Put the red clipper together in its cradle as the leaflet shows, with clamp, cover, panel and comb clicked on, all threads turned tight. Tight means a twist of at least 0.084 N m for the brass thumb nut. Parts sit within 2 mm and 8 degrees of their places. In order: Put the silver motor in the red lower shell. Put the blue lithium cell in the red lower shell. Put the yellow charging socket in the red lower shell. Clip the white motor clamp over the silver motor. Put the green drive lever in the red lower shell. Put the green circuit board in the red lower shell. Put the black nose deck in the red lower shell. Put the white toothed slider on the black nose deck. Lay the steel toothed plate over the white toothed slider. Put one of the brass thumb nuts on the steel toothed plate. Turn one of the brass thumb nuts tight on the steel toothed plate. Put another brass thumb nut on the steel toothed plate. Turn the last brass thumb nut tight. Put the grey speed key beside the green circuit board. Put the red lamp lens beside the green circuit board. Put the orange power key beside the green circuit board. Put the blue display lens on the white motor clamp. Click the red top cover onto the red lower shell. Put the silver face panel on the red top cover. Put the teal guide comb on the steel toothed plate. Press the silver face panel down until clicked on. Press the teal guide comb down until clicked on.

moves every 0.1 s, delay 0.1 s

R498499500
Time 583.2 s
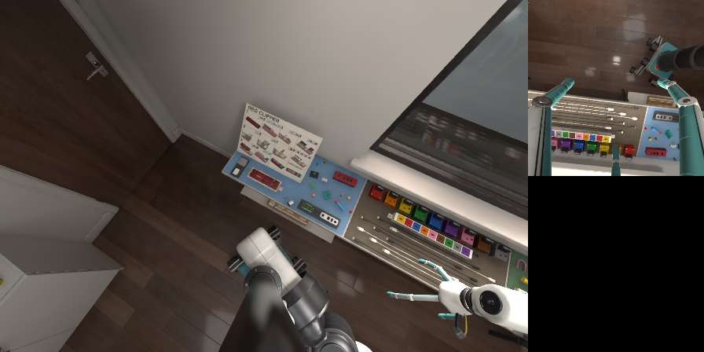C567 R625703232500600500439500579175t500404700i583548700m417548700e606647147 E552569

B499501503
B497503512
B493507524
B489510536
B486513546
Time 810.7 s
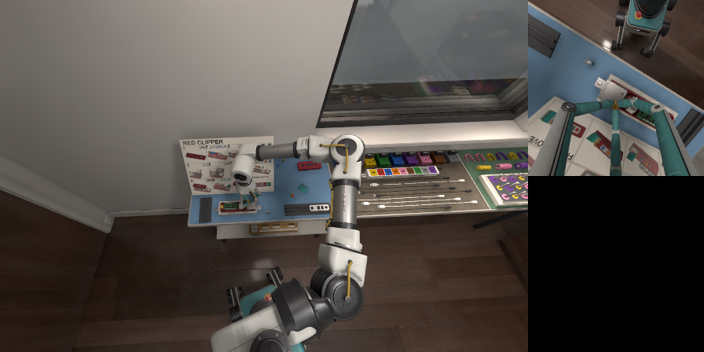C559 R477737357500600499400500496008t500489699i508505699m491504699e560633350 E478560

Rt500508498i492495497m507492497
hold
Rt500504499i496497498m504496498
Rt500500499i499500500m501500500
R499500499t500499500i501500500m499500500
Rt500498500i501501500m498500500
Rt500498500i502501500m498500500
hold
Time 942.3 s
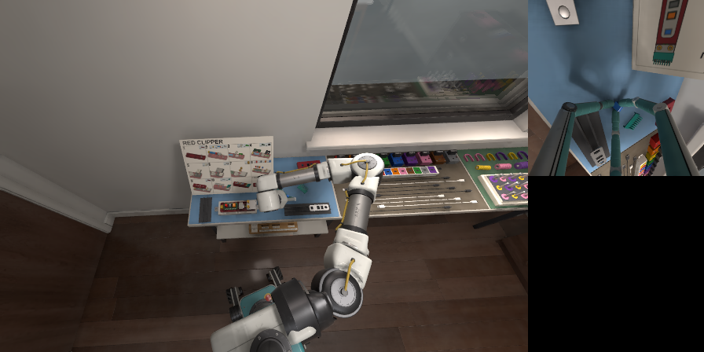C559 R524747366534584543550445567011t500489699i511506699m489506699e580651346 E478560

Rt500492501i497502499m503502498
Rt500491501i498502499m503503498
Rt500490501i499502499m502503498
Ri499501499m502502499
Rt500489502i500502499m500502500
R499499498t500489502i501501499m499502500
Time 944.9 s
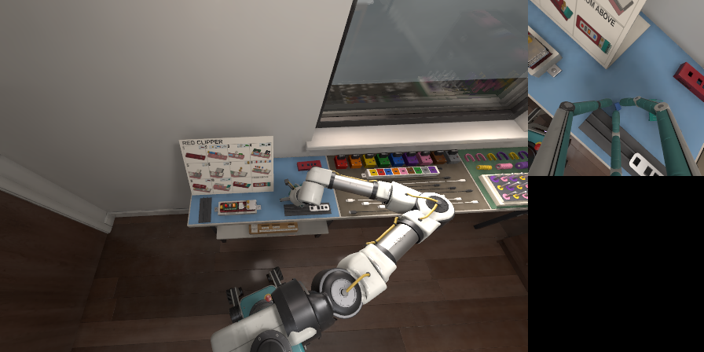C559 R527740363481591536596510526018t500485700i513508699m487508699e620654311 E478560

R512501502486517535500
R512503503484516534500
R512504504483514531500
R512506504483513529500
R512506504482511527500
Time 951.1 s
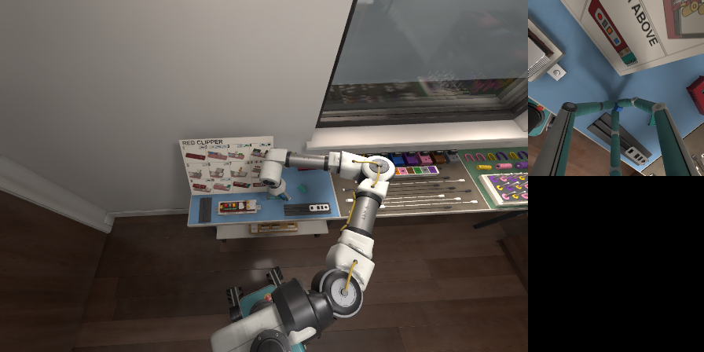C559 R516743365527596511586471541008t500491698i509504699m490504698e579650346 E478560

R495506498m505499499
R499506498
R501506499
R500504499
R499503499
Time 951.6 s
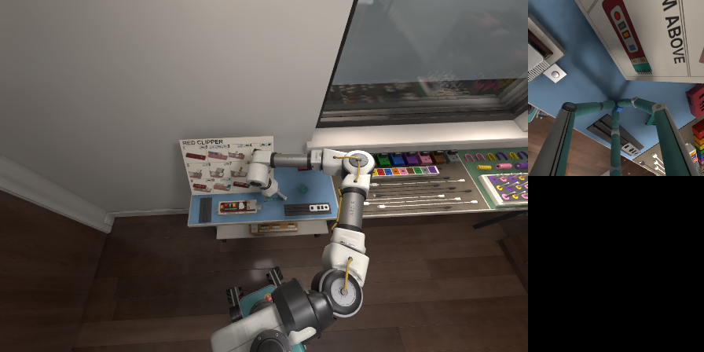C559 R515745364536593509582464545008t500491698i510504699m490505699e574652348 E478560

Ri495500499m505498498
hold
hold
Ri495499498
R500500499m504499499
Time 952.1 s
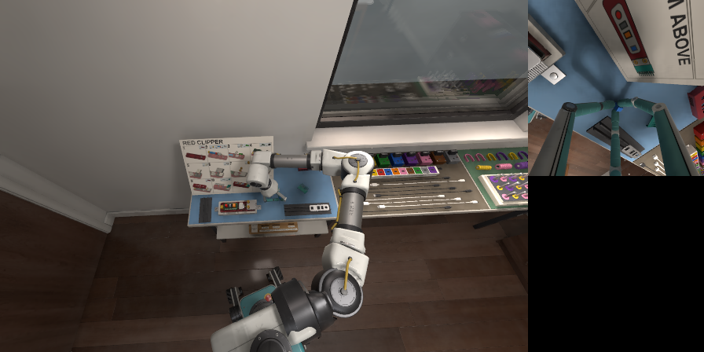C559 R515747364536593509582464545007t500491698i510505699m490504699e573652348 E478560

Rt500499500i497500499m503500499e499497500
Rt500496501i501502500m500502500
Rt500494502i503503501m497503501
Ri503503501m497503501
R499498498
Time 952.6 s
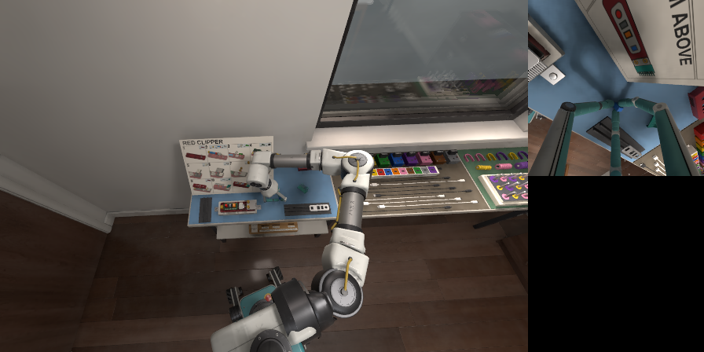C559 R515747364536593509582464545012t500488699i511506699m489506699e573651348 E478560

R499497498t500495501i503502500m497502500
Rt500492501i504502500m496502500
Rt500491501m497502500
Rt500492500
hold
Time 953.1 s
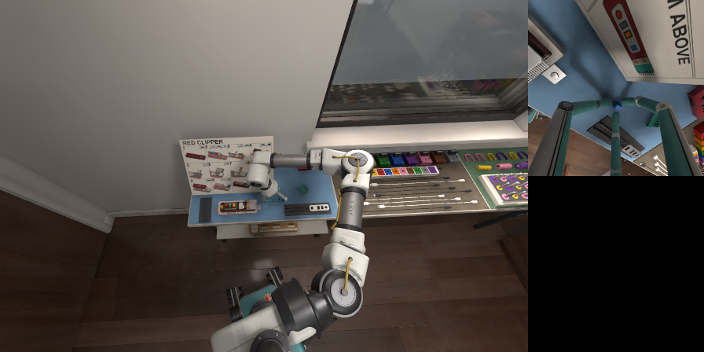C559 R515746364536593509582464545024t500482699i516509700m484509700e573651348 E478560

Rt500495501
hold
hold
R501491500498495501500
R502483500495488503500t500499501i498499500m502499500
R504481501490474507500t500504499i495497499m505498499
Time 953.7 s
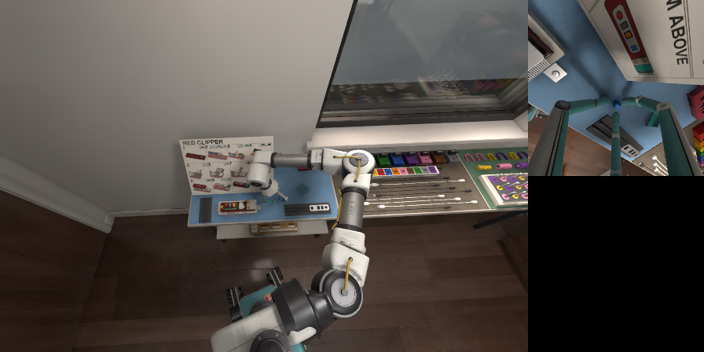C559 R515744364534594509580466550027t500477700i516509700m484509700e575650347 E478560

R506485501485461511500t500516495i482490493m518490493
R508490501484452513500t500503500i499500500m501500500
R509493503485449515500t500504499i495497499m504497499
R509497503488448516500t500495503i509505504m491505504
R508500503491451517500
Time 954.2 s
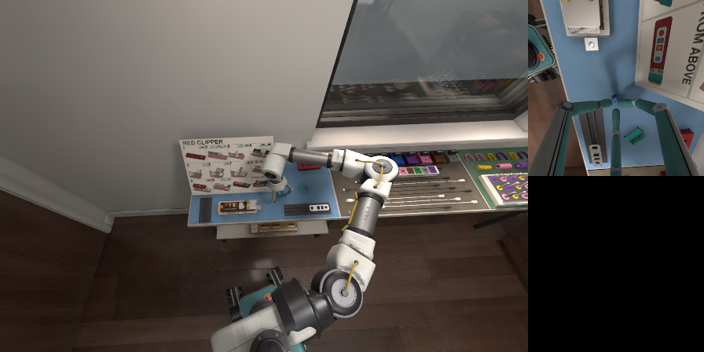C559 R517740365511599503534493594010t500486698i508505698m491505698e592650339 E478560

R506501502495466512500
R503500500498482507500m498501500
hold
hold
hold
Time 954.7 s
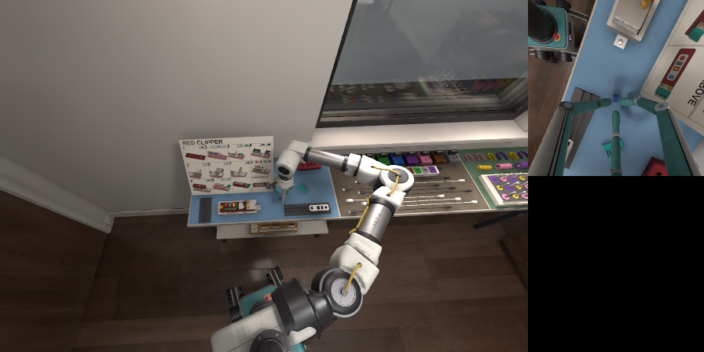C559 R518741366500600500504500600020t500484700i514508700m486508699e599652334 E478560

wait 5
R500506498500501499500
R500512499500502499500e499502501
R500515499e499502501
R500512499500501500500
R500508499
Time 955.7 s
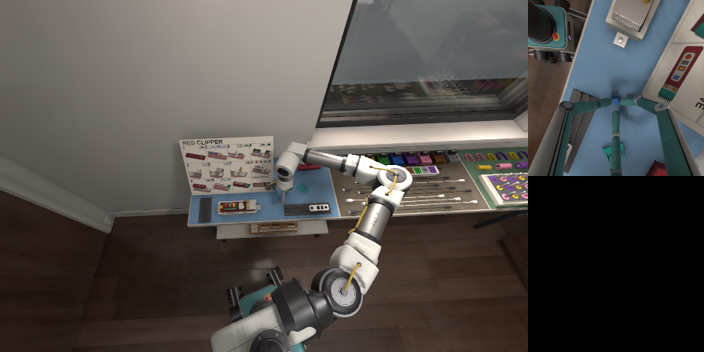C559 R518745366500600500506500600020t500484700i514508700m486508699e598653335 E478560

hold
hold
hold
hold
Rt500506500i495497500m504498500
hold
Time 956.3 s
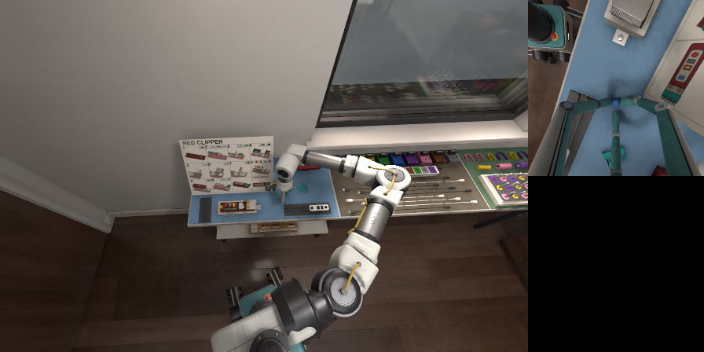C559 R518747366500600500506500600020t500484700i514508700m486508699e598653335 E478560

Rm504498500
Rt500503499i497498499
Rt500505498i493496497m505497498
hold
R499497498t500506498i493494497m505497498
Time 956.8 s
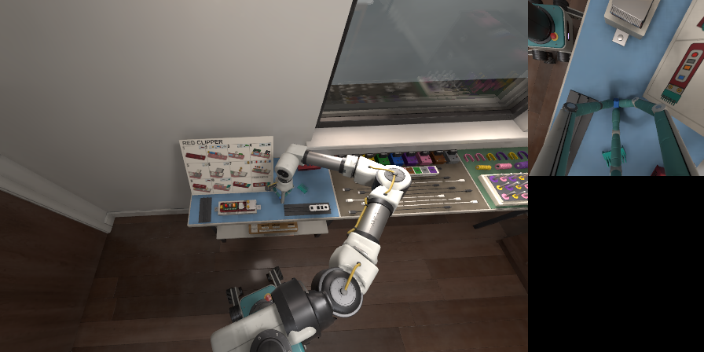C559 R518747366500600500506500600008t500490699i509507700m492505698e598653335 E478560

R499495498
R499493499i495493498
R500490499
R500489499
R499487499
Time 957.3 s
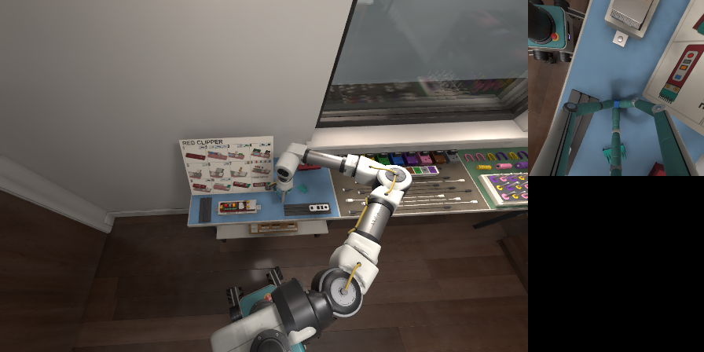C559 R518744366500600500506500600006t500490699i509507700m495503697e598652334 E478560

R499489498
hold
Ri496492498m501500500
hold
hold
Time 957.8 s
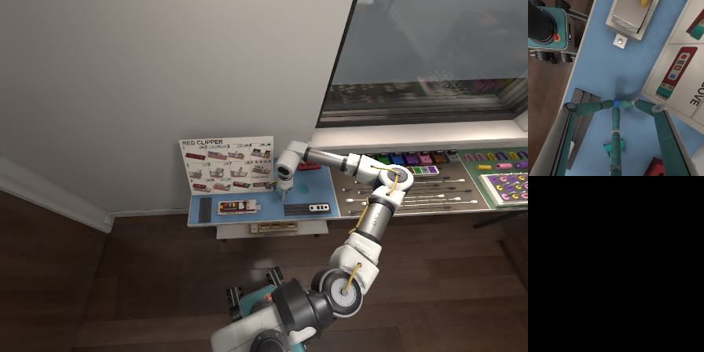C559 R518742366500600500506500600006t500490699i510506700m495503698e599652334 E478560

R499483499500493500500
R497469498500486500500
R489464497500479500500
R479472493500475500500
R467483491500473500500
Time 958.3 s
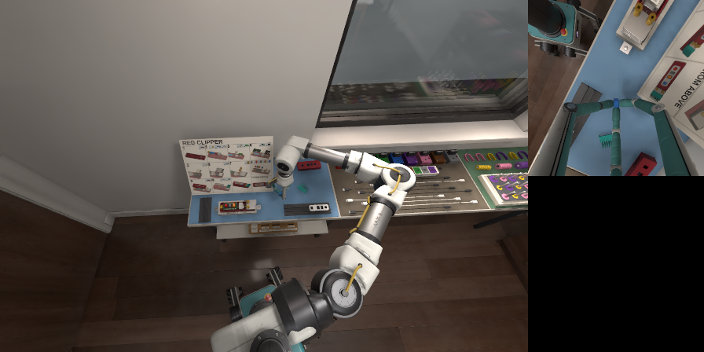C559 R515732365500600500485500599006t500490699i510506700m495503698e597649335 E478560

R459491490500472500500e471492519
R455495488500472500500t500505499i494493497e465493521
R453497488500472500500
R452498487500472500500
R452499487500472500500
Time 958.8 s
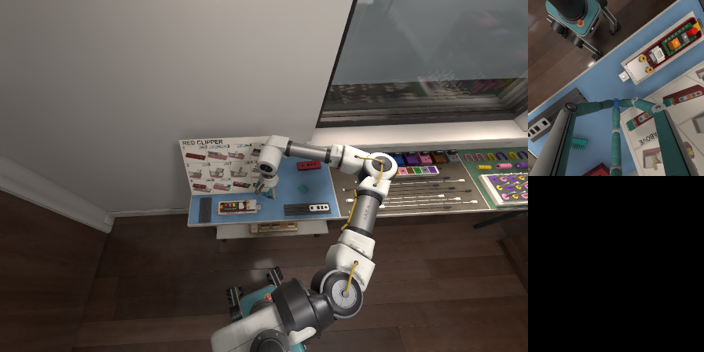C559 R496730361500600500446500584006t500490700i510506700m495503698e582646344 E478560

R452499487500472500500t500503499i496495498m499500501
R452499487500473500500i496496498m498501501
R453500487500473501500t500502499i497496498m497501500
R454500488500473501500m497501500
R460503490500476501500i498497499e463502509
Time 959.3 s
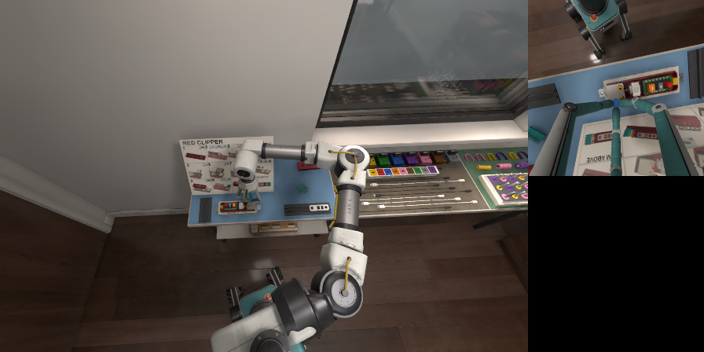C559 R476730356500600500417501556008t500489700i510506700m492504698e564647351 E478560

R468507491500482500500t500505499i495495498m502499500e471501506
R480513494500489500500i494494497m504498499e480506504
R491516496t500505498
R498514498t500505498
Ri495494498m501500500
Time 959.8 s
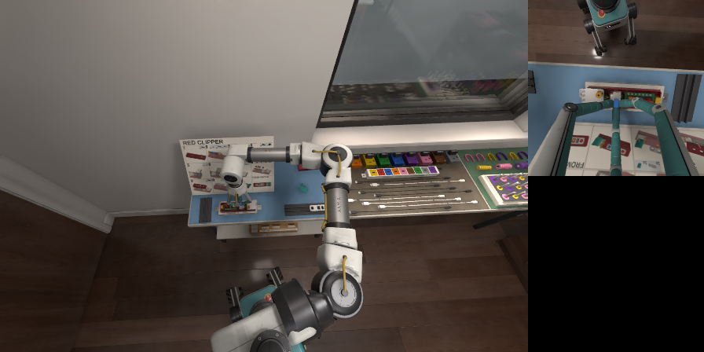C559 R468735354501600499409501541006t500490699i509506699m495503698e556648353 E478560

hold
hold
R499499499500502500500
R499500499499504501500
R499500499
